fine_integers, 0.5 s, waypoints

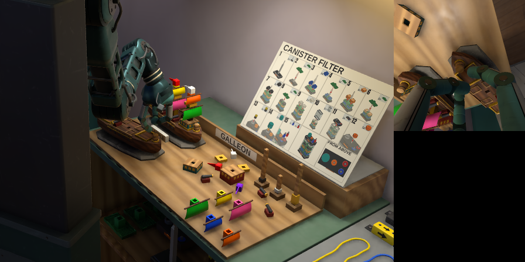R 519 57 927, 10 6 -99, -4 100 6, 21, tips 0 9 134, 21 12 153, -20 12 153. Base. Camera -795 -590 1705, 82 32 -48, 39 -92 6
51853,5748,92660,-577,30391,911,2076,0,907,13361,2052,1185,15257,-2015,1163,15264,0,0,0

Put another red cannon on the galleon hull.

49252,-2386,92021,2778,29762,1500,2796,0,2214,12061,2010,1172,15243,-1978,1153,15253,-24,0,-4
